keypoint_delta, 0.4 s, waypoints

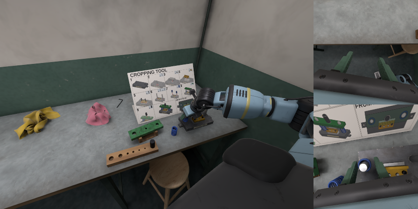R 170 489 494, -18 90 39, 91 0 42, 44. L -469 401 44, -5 89 46, 99 0 10, 68. Base. Head -32 39. Camera 547, 0 63 78, 100 0 0

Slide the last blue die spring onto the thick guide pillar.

R492434491494500497505500503 L500500500 B500500500 E502500
